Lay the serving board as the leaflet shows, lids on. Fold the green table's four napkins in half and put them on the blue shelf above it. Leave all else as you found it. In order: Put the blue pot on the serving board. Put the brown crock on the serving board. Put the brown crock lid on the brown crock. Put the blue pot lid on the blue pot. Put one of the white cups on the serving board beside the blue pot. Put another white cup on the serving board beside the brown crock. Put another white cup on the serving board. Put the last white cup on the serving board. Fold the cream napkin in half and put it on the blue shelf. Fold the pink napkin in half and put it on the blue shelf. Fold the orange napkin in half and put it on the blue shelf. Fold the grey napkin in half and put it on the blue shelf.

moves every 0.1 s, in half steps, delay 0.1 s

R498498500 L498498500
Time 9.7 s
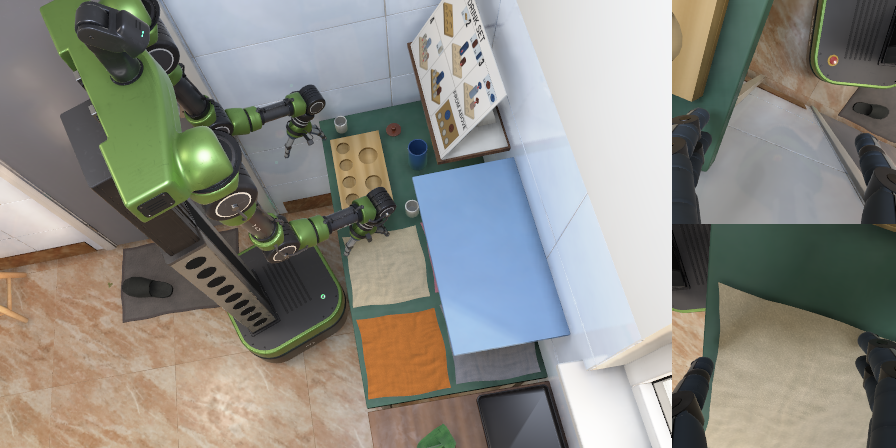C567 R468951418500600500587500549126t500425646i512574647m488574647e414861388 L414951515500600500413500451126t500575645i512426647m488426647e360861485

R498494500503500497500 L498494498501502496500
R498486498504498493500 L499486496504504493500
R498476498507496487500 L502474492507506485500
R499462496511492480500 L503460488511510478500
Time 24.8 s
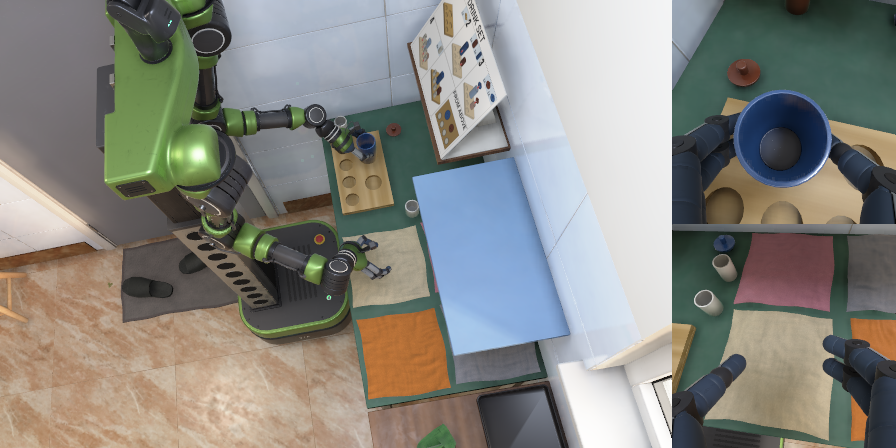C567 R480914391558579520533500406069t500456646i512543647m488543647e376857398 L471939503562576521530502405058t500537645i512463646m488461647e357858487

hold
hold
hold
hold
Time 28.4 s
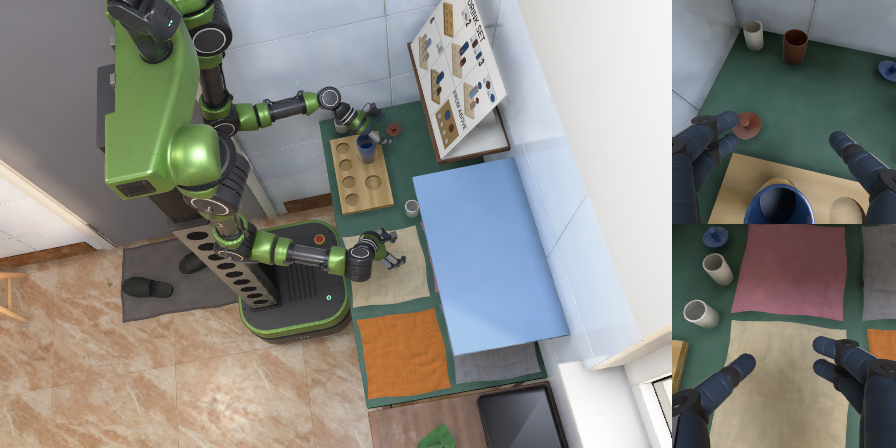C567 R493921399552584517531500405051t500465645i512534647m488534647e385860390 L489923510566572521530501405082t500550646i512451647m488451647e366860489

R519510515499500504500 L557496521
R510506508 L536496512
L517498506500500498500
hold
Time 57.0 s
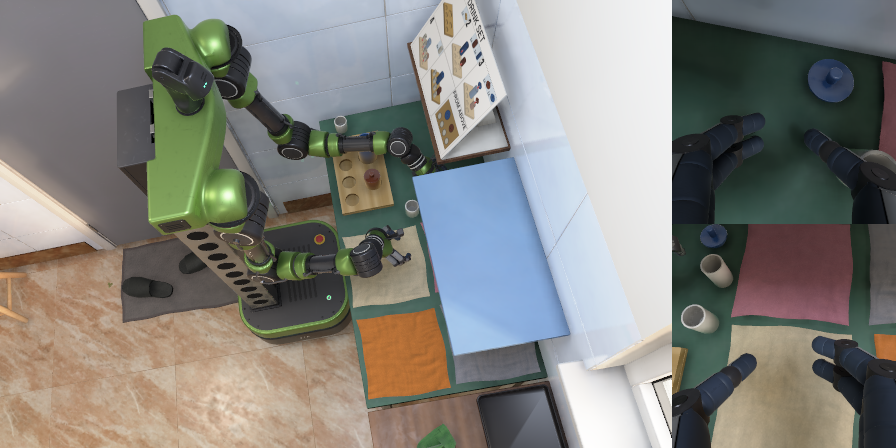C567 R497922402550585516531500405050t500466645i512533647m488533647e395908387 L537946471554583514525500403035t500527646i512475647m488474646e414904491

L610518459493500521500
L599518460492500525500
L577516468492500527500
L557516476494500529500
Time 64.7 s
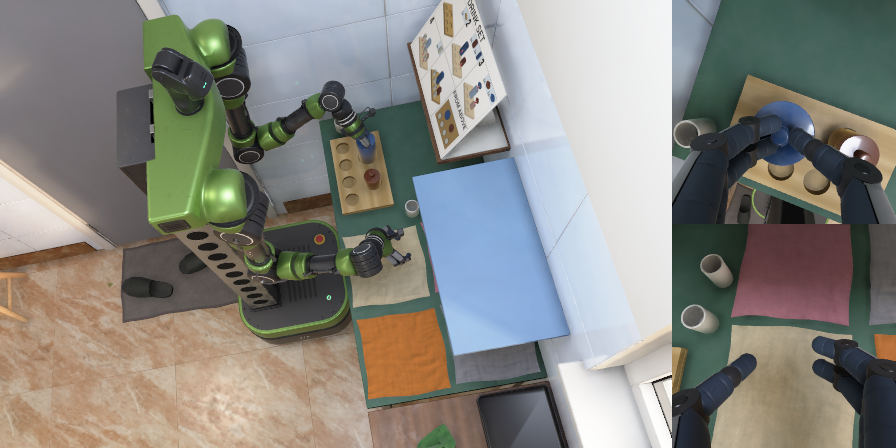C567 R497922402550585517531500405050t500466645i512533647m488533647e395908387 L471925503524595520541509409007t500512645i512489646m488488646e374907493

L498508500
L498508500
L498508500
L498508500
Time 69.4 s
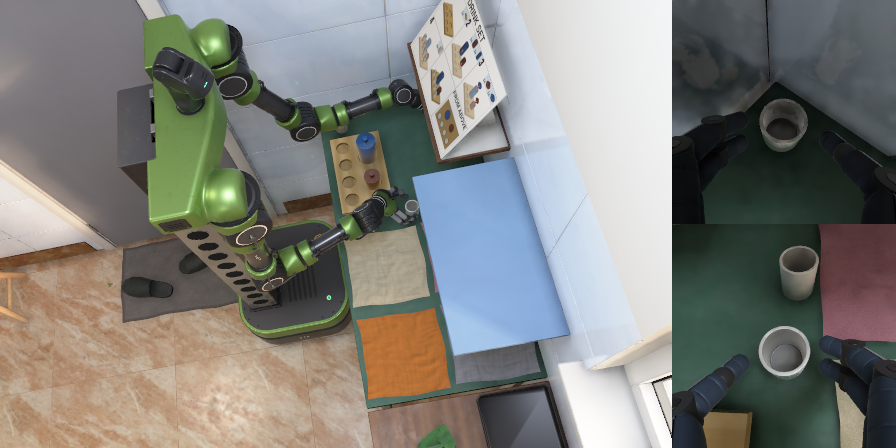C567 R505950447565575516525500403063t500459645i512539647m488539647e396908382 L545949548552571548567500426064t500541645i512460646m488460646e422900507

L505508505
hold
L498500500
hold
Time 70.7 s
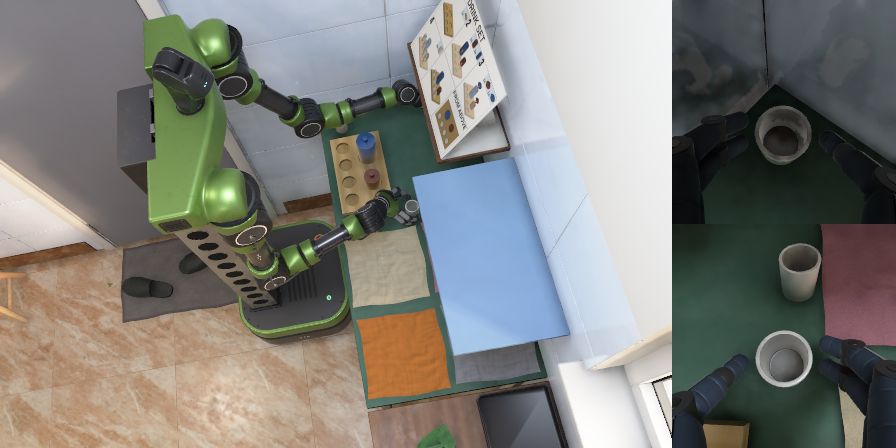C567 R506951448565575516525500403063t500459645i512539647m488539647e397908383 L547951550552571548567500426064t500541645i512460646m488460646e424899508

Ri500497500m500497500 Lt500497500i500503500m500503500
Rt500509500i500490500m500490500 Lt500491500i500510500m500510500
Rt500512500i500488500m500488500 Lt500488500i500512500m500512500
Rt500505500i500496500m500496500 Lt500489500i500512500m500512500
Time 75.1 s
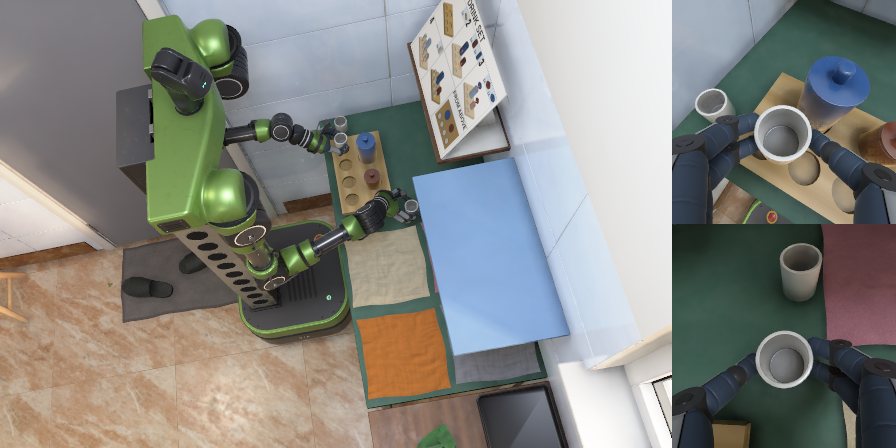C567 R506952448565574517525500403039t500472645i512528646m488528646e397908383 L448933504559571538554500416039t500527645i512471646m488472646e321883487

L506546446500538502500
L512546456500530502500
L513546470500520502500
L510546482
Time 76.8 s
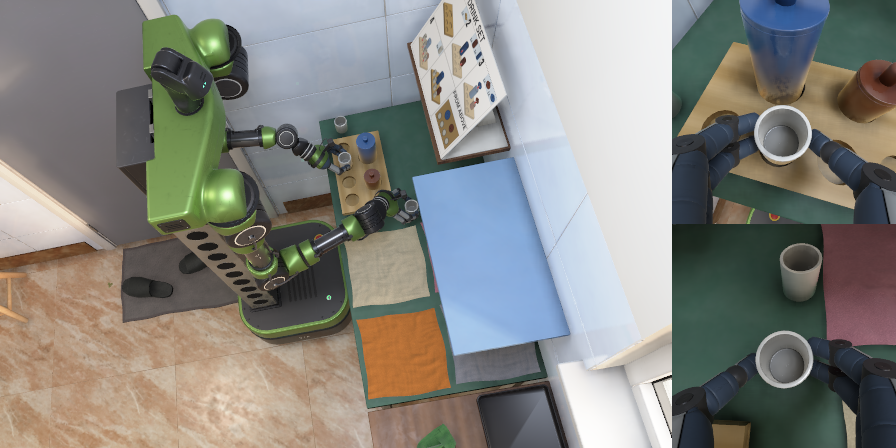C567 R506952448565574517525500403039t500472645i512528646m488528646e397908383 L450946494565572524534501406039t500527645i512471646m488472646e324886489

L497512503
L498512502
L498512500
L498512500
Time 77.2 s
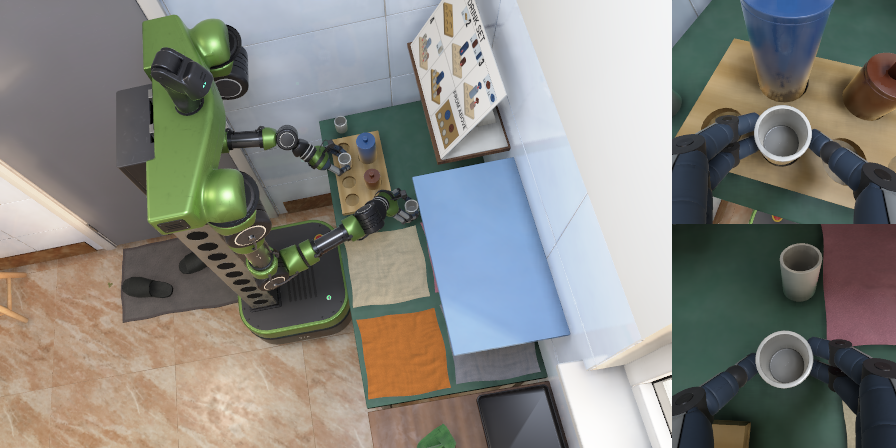C567 R506952448565574517525500403039t500472645i512528646m488528646e397908383 L450948494565572525534503406039t500527645i512471646m488472646e325886490

L500512500
L500512500
hold
hold
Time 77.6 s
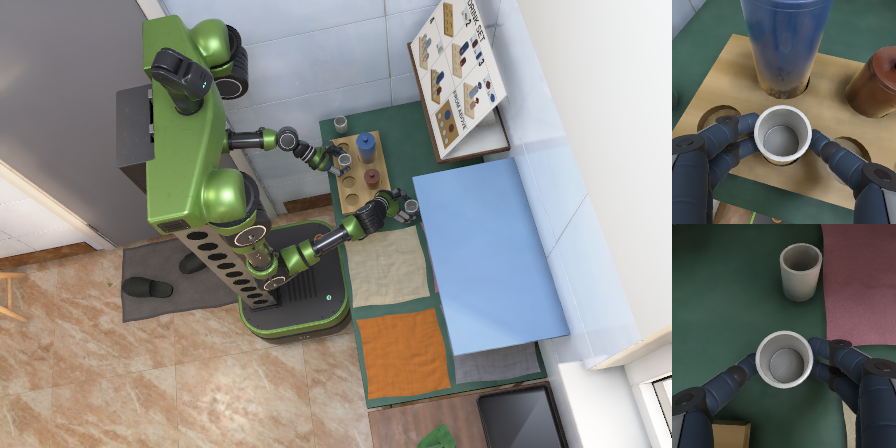C567 R506952448565574517525500403039t500472645i512528646m488528646e397908383 L450950494565572525534503406039t500527645i512471646m488472646e325886490

L500498500t500487497i500514497m500513497
hold
hold
hold
L498500500
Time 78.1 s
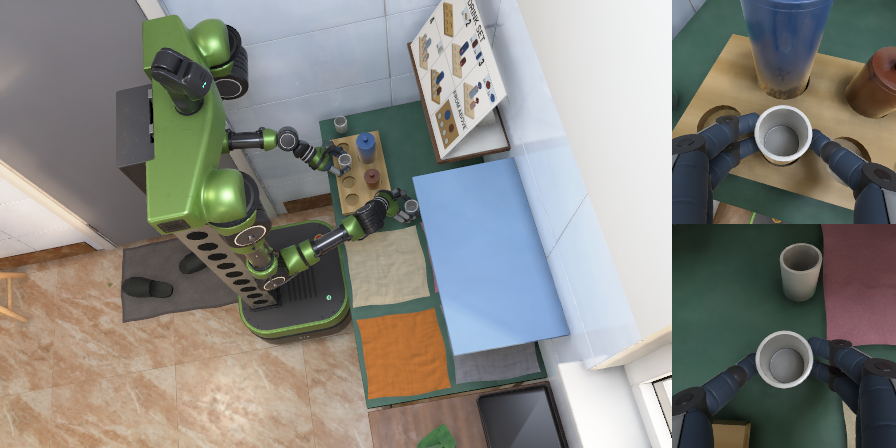C567 R506952448565574517525500403039t500472645i512528646m488528646e397908383 L450950494565572525534502406039t500528645i512472646m488472646e325886490

hold
Lt500490498i500510498m500509498
Lt500496499i500503499m500503499
Lt500501500i500499500m500499500
Lt500502500i500498500m500498500
Lt500503500i500497500m500497500
Lt500504500i500496500m500496500
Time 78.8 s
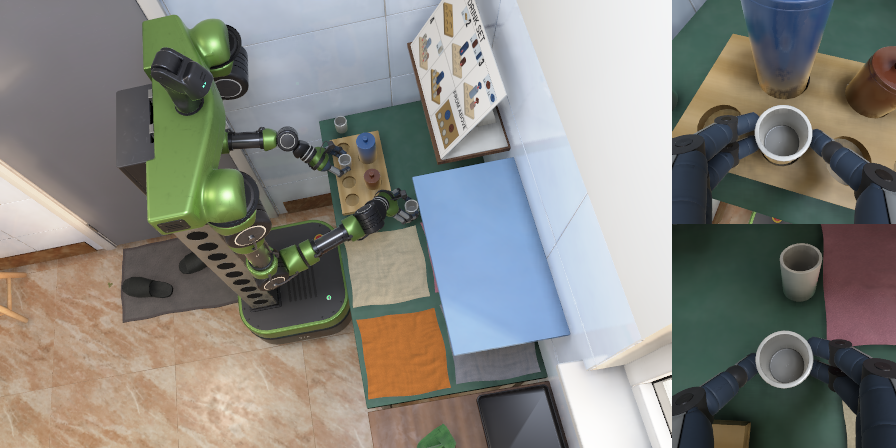C567 R506952448565574517525500403039t500472645i512528646m488528646e397908383 L450950494565572525534502406042t500530645i512470647m488471646e325886490

Lt500509500i500492500m500492500
hold
Li500496500
hold
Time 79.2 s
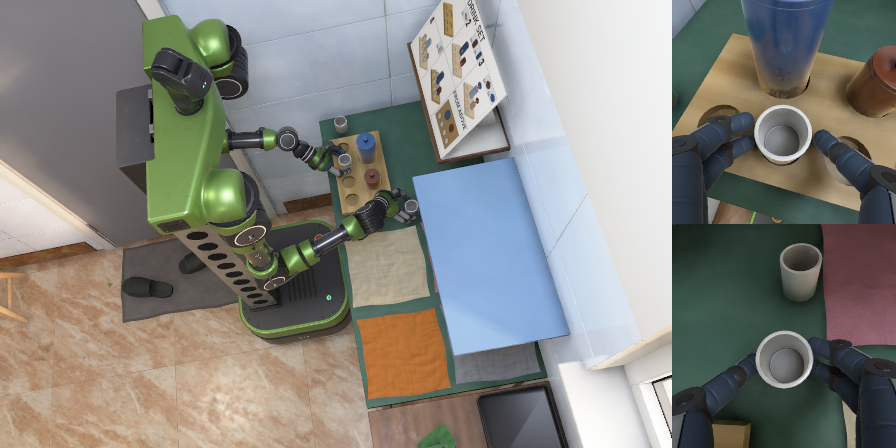C567 R506952448565574517525500403039t500472645i512528646m488528646e397908383 L450950494565572525534503406056t500537645i512464647m488464646e325886490

hold
hold
R498486500 L498486500
R494472499 L494470499
R488454499500498500500 L492452500500498498500
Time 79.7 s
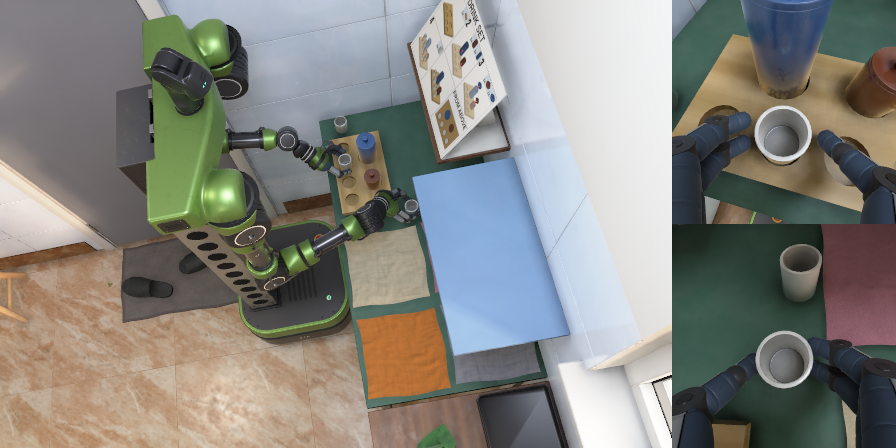C567 R506951448565574517525500403039t500472645i512528646m488528646e397908383 L450949494565572525534503406060t500539645i512463647m488462646e325886490

R476444499500496500500 L489442506500494498500
R455444498500492500500 L488446518500486498500
R435452498500488500500 L489454530500478498500i500499500
R414466499500482500500 L490468543498470498500
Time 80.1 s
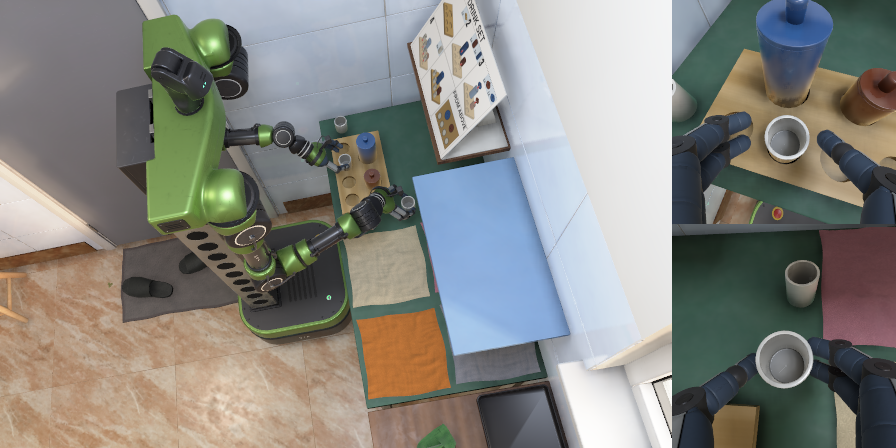C567 R502943448565574519527500404039t500472645i512528646m488528646e395908382 L448941496564571528538502407060t500539645i512463647m488462646e322884490

R402476501500478500500 L491480551498464498500
R394484499500476500500 L492486556498460498500
R391486500500476500500 L493490558498460498500t500501500i500499500m500499500
R390488504500474500500 L493492558501458496500
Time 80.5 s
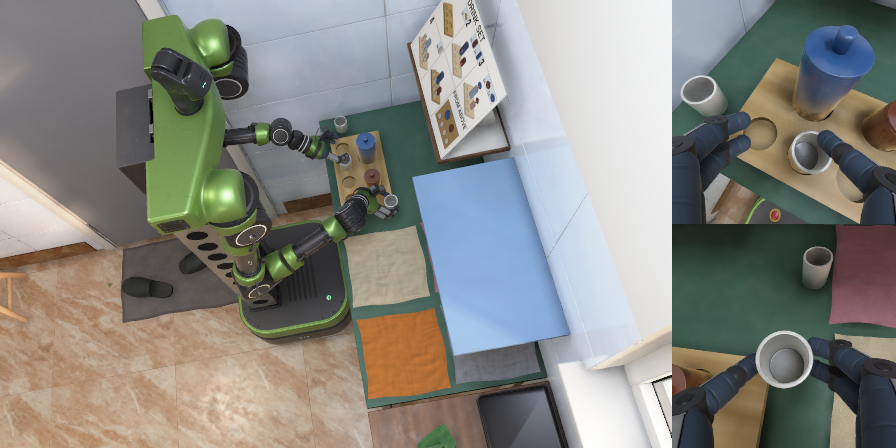C567 R487939448562574526538500407039t500472645i512528646m488528646e386906376 L447938503559571539554501416060t500539645i512462646m488462646e320882488

R393490511498474502500 L493496558501458496500
R400492527498472502500 L494502554500458498500
R407492541498472502500 L497508552500460498500t500501500i500499500m500499500
R414494557500470502500 L497514552500460500500
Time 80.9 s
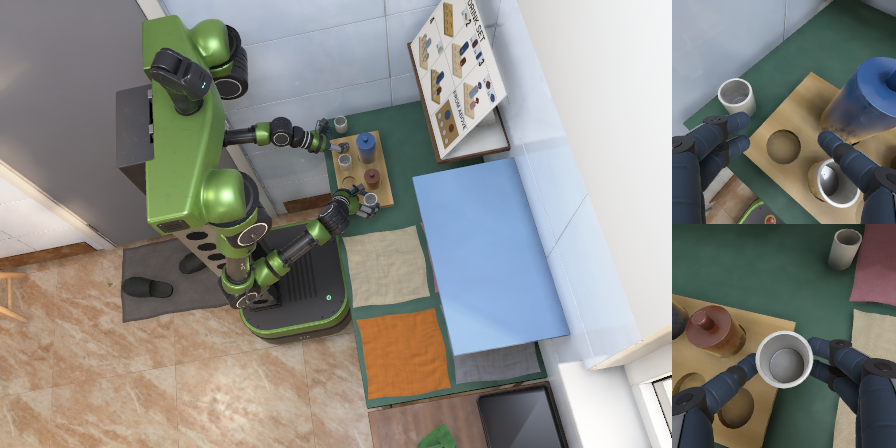C567 R471938450558574533550499413039t500472645i512528646m488528646e377903369 L446937512550571550571500429061t500540645i512461646m488462646e321882489

R418494566499470504500 L497520551500458500500
R426496576499472504500 L497522551500458500500
R435498582499476504500 L497522551500458498500i500499500m500499500
R452504588500482502500 L498526553500462498500
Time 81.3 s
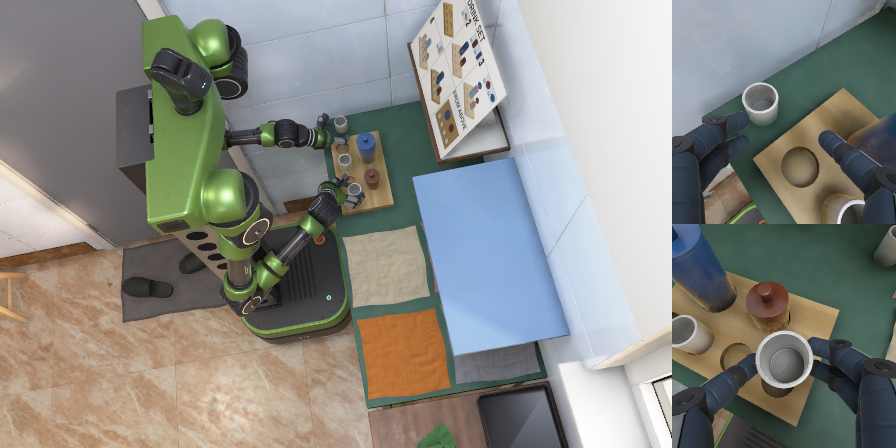C567 R458937460551575541562499422039t500472645i512528646m488528646e379902363 L445940520538571560584500446063t500540645i512461646m488461646e324885491

R466512589500488502500 L502532554500464498500
R481526578 L508540557500474500500
R489538561 L512546556500482500500
R496544538 L513544550
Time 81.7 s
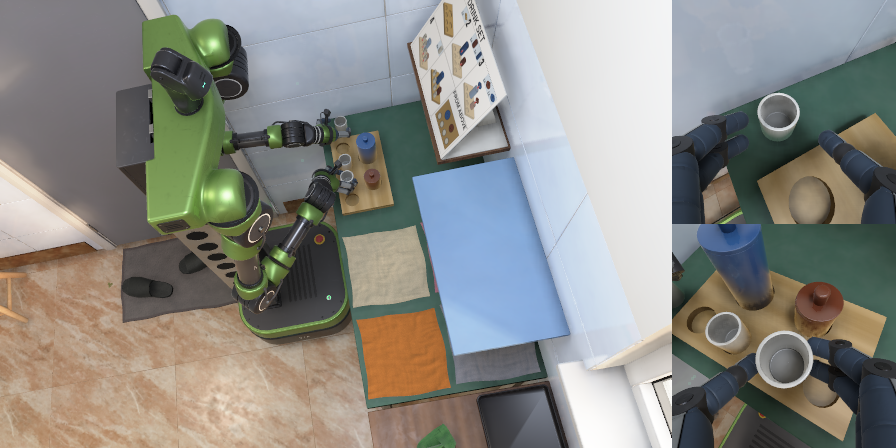C567 R453939473548576543567499426039t500472645i512528646m488528646e388905365 L445945529527570565592500462063t500540645i512460646m488461646e329889489

R500544520 L512538539
R500532508 L507526526
hold
hold
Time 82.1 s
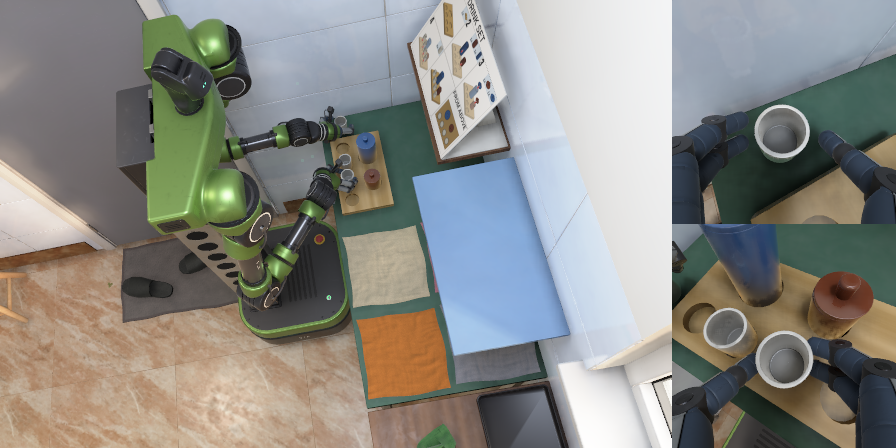C567 R453946477548576544567500426039t500472645i512528646m488528646e391906367 L447951535526570566593500464063t500540645i512460646m488461646e335892480

hold
L500500500
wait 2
R500504498502500500500
R500508498504500501500
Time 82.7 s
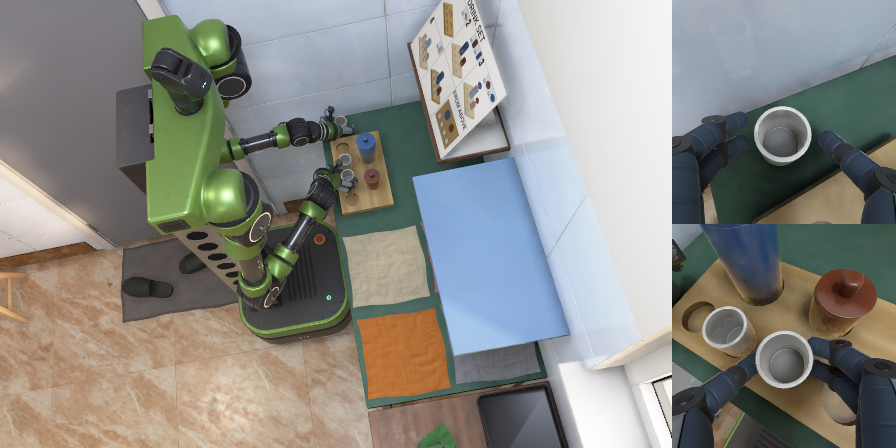C567 R453946477548576544568500426039t500472645i512528646m488528646e391906367 L447951535526570566593500464063t500540645i512460646m488461646e336893479

R500512498
R500512500
R498512500502500500500
R498512500
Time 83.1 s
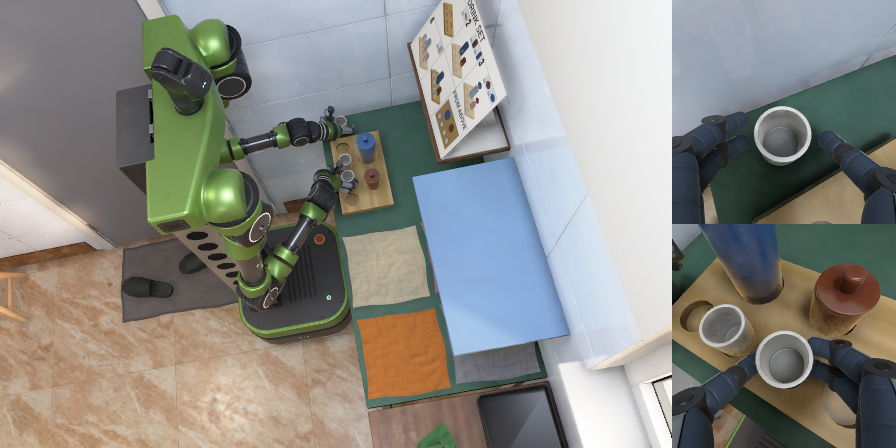C567 R453948477548576545568501426039t500472645i512528646m488528646e391905367 L447951535526570566593500464063t500540645i512460646m488461646e336893479

R500512500
R500512500
hold
hold
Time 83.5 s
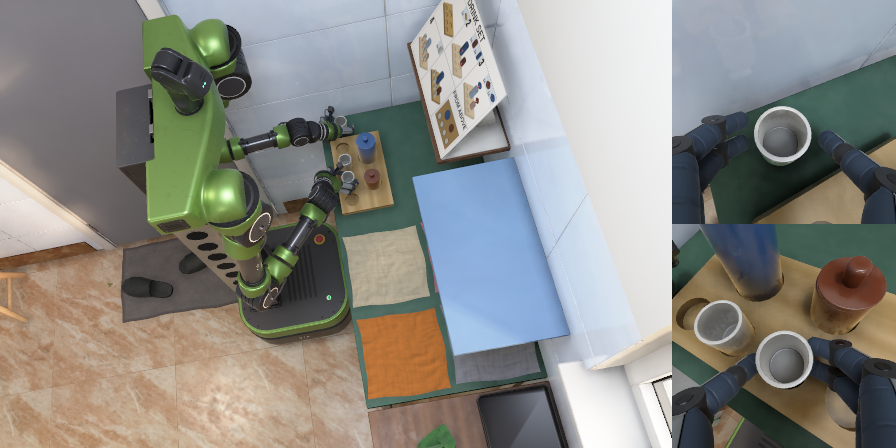C567 R453950477548575545568502426039t500472645i512528646m488528646e391905367 L447951535526570566593500464063t500540645i512460646m488461646e336893479

hold
Rt500511497i500492498m500492499 L500500500500498502500t500497500i500504500m500504500
Rt500504500i500497500m500497500 Li500503500m500503500
Rt500499500i500501500m500501500 Li500503500
Rt500498500i500502500m500502500 Lt500490500i500510500m500510500
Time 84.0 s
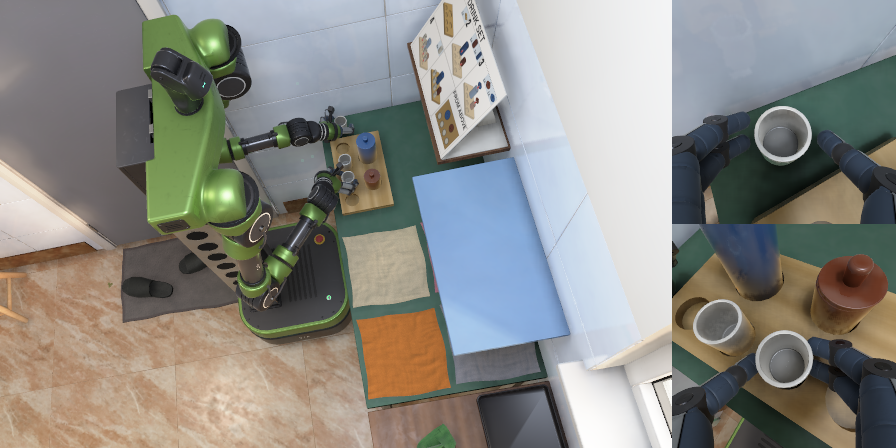C567 R453950477548575545568502426039t500472645i512528646m488528646e391905367 L447952535525571566594500465059t500539645i512462646m488463646e336893480

Rt500497500i500503500m500503500 L498500498t500488500i500512500m500512500
Rt500496500i500504500m500504500 Lt500489500i500511500m500511500
R500500500t500494500i500505500m500505500 Lt500495499i500504499m500504499
Lt500491497i500506498m500506498
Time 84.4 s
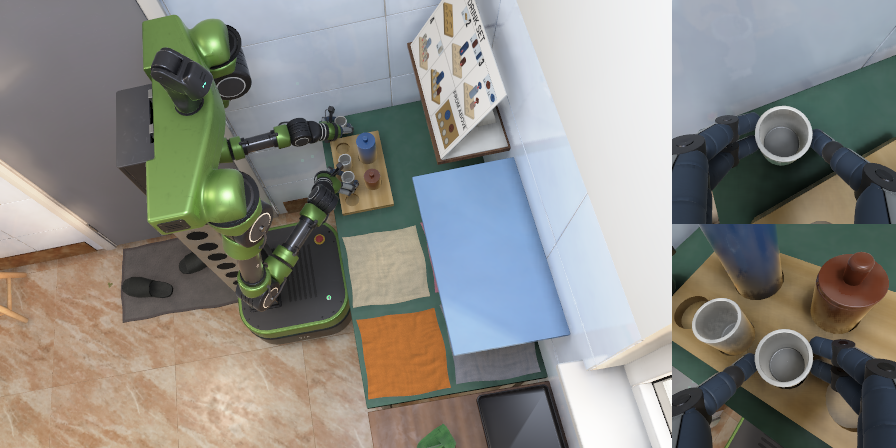C567 R453950477547575545568502426045t500469645i512531646m488531646e391905367 L447952535524571566594500465041t500529646i512471647m488471647e336893480

Lt500486495i500509497m500510497
Lt500487496
Lt500486496i500512497m500513497
Lt500487497
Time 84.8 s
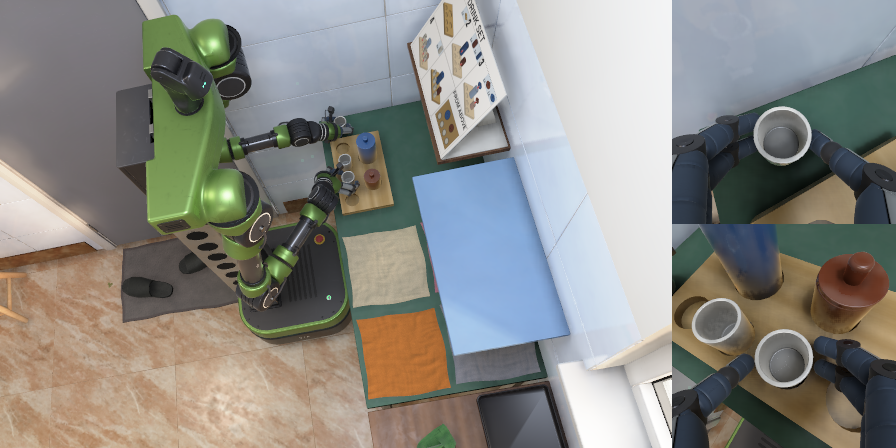C567 R453950477548575545568502426054t500464645i512535646m488535646e391905367 L447952535524571566594500465039t500527644i512472646m488471646e336893480

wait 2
R498484498 L500494500
R497468495t500499500i500501500m500501500 L500488500
R497448487500502500500 L500478500
R501434476500506500500t500498500i500502500m500502500 L500470500
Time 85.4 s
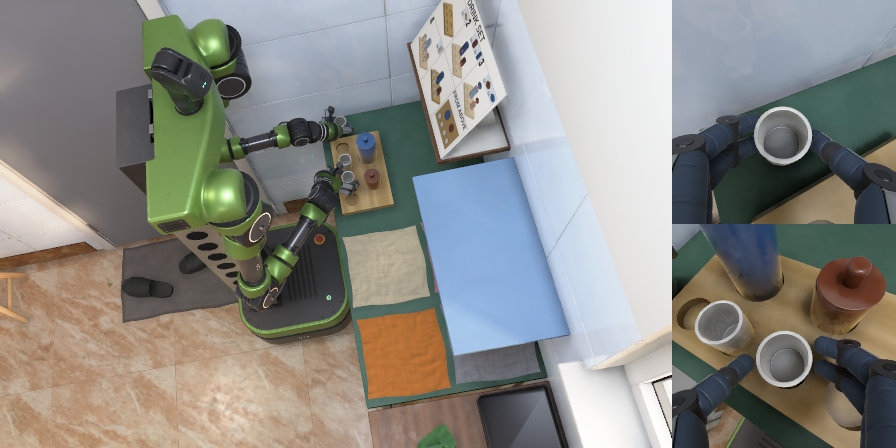C567 R453948477547575545568502426054t500464645i512535646m488535646e391905367 L447951535524571566594500465039t500528645i512472646m488472646e336893480

R514434454500514498500 L498464498
R529442433498522498500i500502500m500502500 L499464494
R544456413499528496500 L500464490500502500500
R556466406499534496500t500498500i500502500m500502500 L499468485500504500500
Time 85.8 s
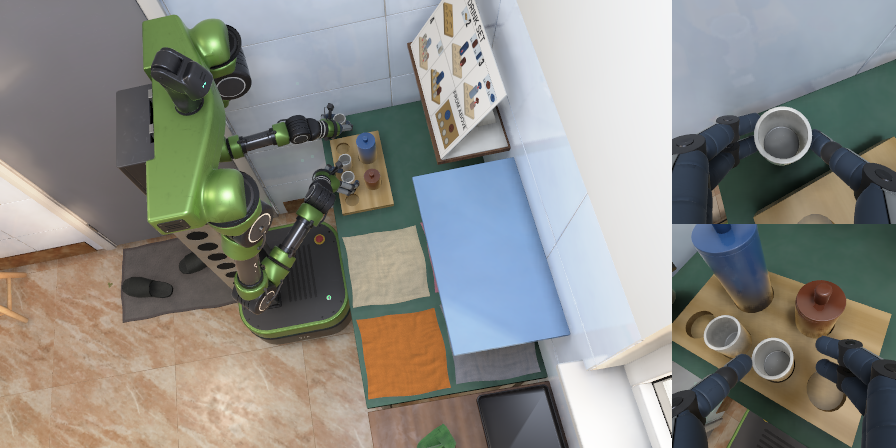C567 R454939472550575543564502423057t500462645i512537646m488537646e388904364 L447946535525571566594500465039t500528645i512472646m488472646e335892480

R571476409499534496500 L500472482500506500500
R585484421498534498500 L499478475500508500500
R599492434498532498500 L501484469500508502500
R609498444500530500500t500499501i500501501m500501501 L500488465500510502500
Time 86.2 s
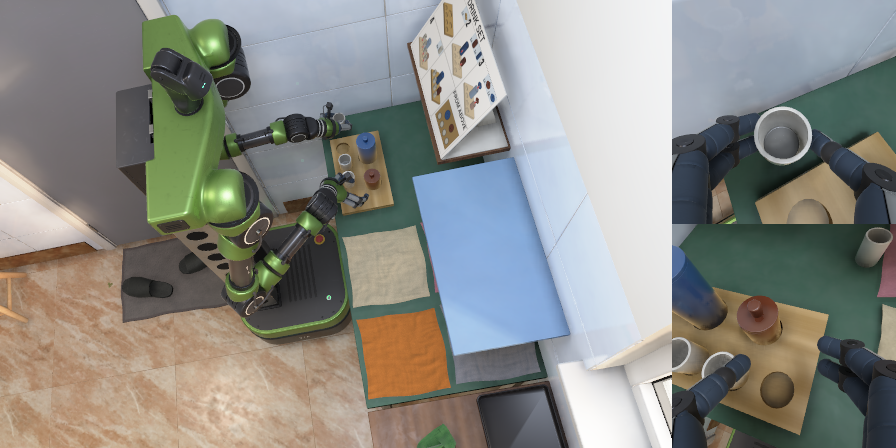C567 R464935458558575533550500413060t500461645i512538646m488538646e381903363 L447942532526571566593500463039t500528645i512472646m488472646e333891482

R615504452500530500500 L500492461500510502500
R621504455500528500500t500499500i500501500m500501500 L499494459500512502500
R620508459498526500500i500501500m500501500 L499496457500512502500
R620510465498522500500 L500496455498512502500
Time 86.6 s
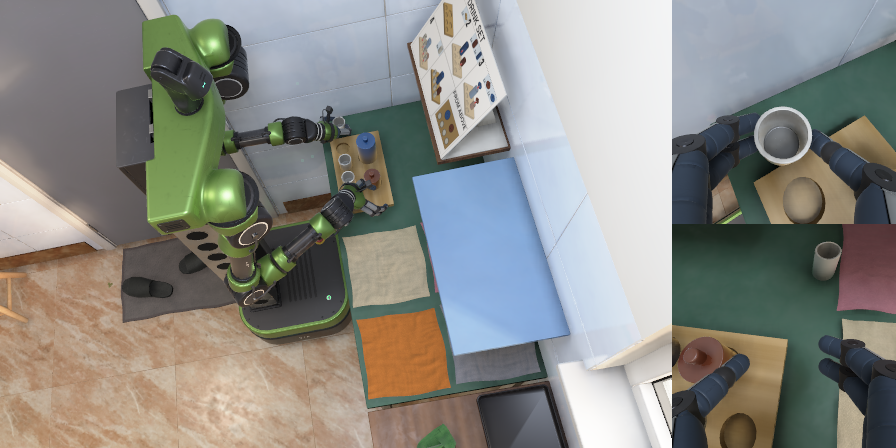C567 R482935450562575524535501406062t500459646i512539647m488539647e382905372 L447941526529571564591501458039t500528645i512472646m488472646e330890489

R622514478498516498500 L500498455498512502500
R623520490 L501500457498512502500
R625524499 L500502461500512502500
R624528503500502500500 L502506464500510500500
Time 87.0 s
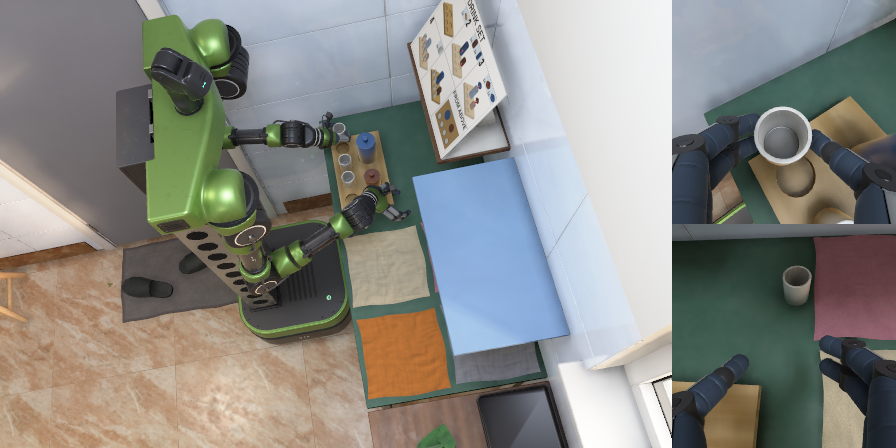C567 R500937445564574517526500403063t500459645i512540647m488540647e393907381 L447940520532572561588501452039t500528645i512472646m488472646e328889497

R623530507 L502510466500508500500
R617536508 L501514467498508500500
R604544511 L502520474
R588552511 L502524480
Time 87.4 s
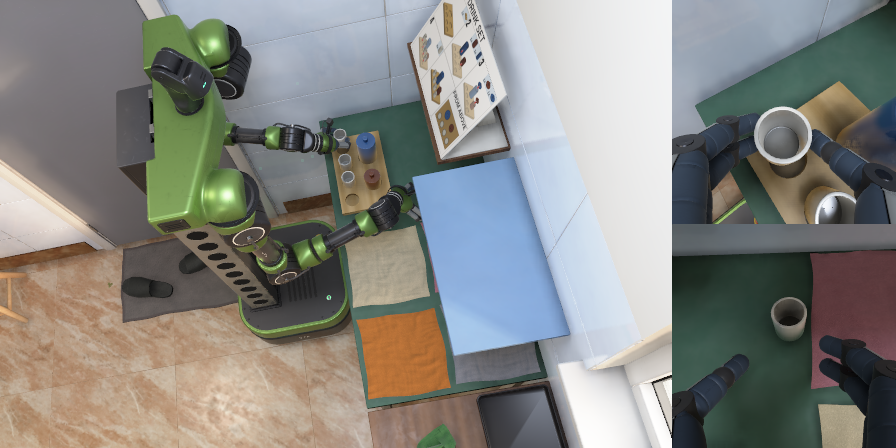C567 R519942446564575517525500403063t500459645i512540647m488540647e408908388 L447942514535572560585502448039t500528645i512472646m488472646e329889505

R567552511 L503524486500502500500
R549546509 L502520490
R530530505
L499506496
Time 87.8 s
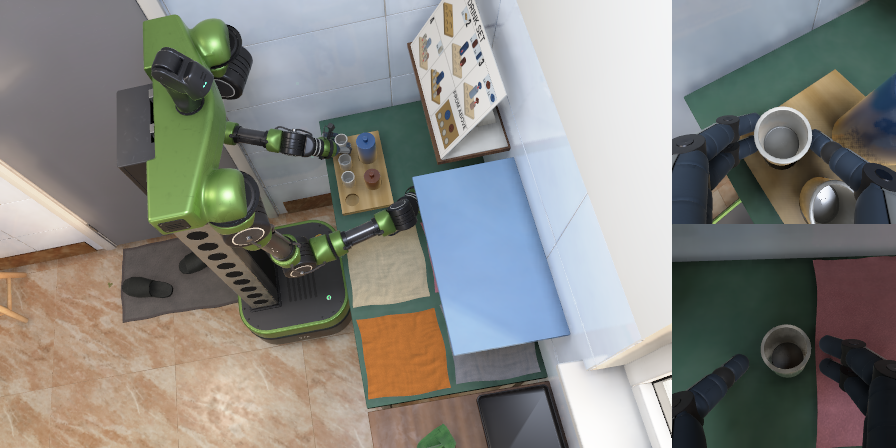C567 R532950448564575517525500403063t500459645i512540647m488540647e419907392 L448945512536573559584502446039t500528645i512472646m488472646e330889508

hold
hold
hold
hold
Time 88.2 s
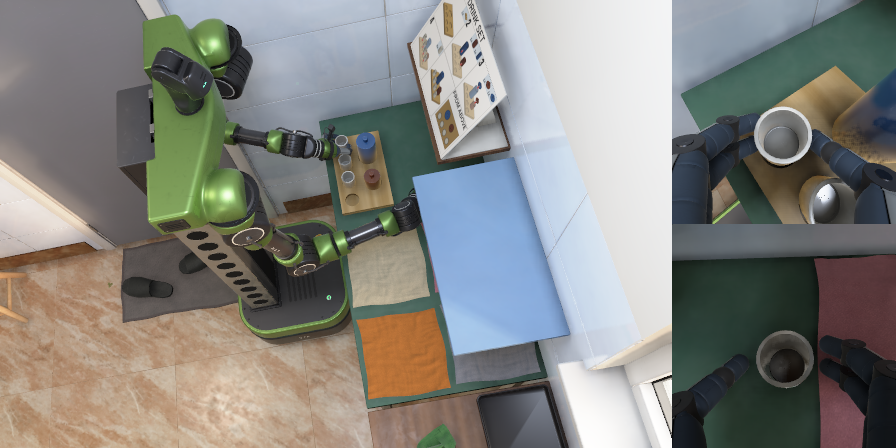C567 R534952448565574517525500403063t500459645i512540647m488540647e421906392 L448946511536573559584502446039t500528645i512472646m488472646e331890508

L498502498
L497504497
L496508499
L496510499498500502500
L498512500
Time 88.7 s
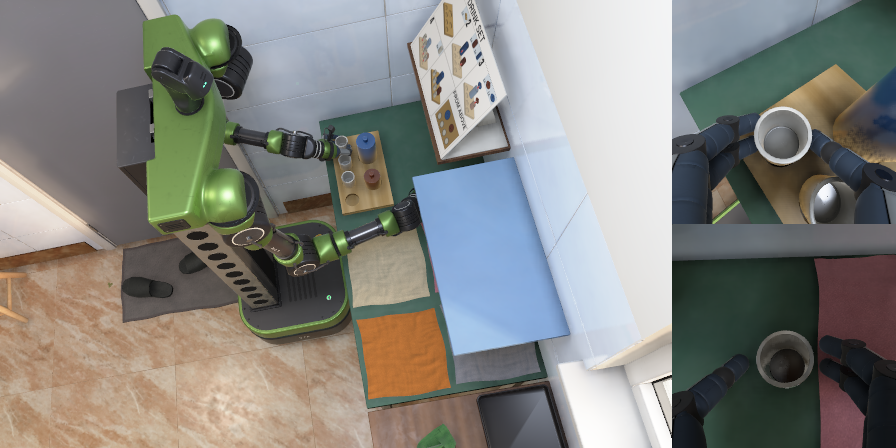C567 R534952449565574517525500403063t500459645i512540647m488540647e421906392 L448947511536573559584501446039t500528645i512472646m488472646e331890509

L498512500
L498512500500500500500
L498512500
hold
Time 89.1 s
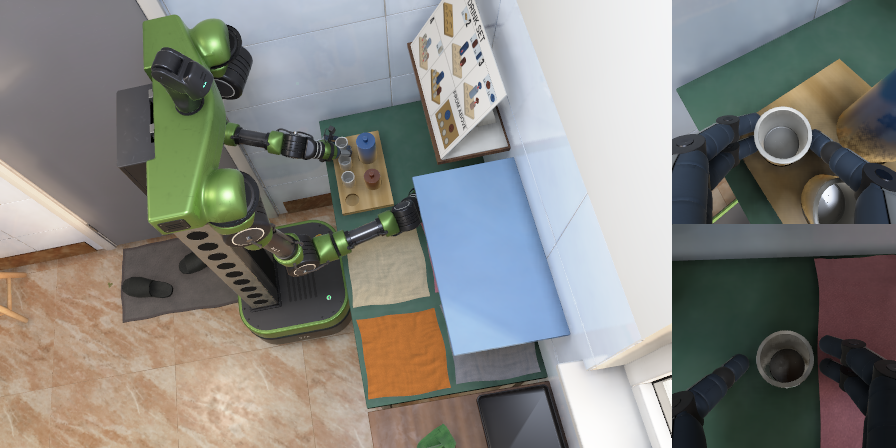C567 R534952448565574517525500403063t500459645i512540647m488540647e421906392 L448949511535573558584502446039t500528645i512472646m488472646e331890508

hold
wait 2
R498498500t500502500i500499500m500499500 Lt500493499i500506499m500507499
Rt500506500i500495500m500495500 Lt500500501i500501500m500501500
Rt500507500i500492500m500492500 L498498500t500501500i500498500m500498500
